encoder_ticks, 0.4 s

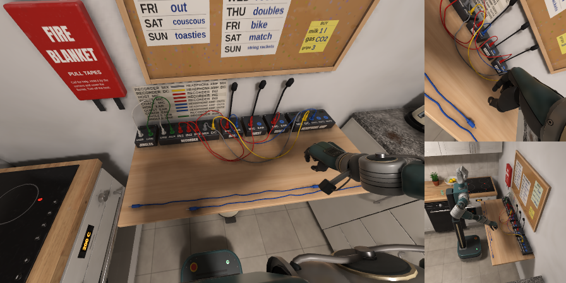R joints 21 118 -60 135 6 -22 78, 362 -396 1047, 17 -23 -96, 96 24 11, 6, tips 15 32 124, 15 62 125, 6 43 74, -10 40 66, -22 39 59. Torso joints 813. Base. Head -7 52. Camera 126 -14 1528, 62 -7 -78, -12 -99 0
2282,3389,1363,3578,2116,1797,2941,6,15,32,124,15,62,125,6,43,74,-10,40,66,-22,39,59,813,0,0,2048,1969,2635

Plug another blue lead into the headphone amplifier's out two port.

2301,3379,1250,3503,2138,1824,2994,6,15,32,124,15,63,125,6,43,74,-10,40,66,-21,40,58,813,0,0,2048,1970,2635
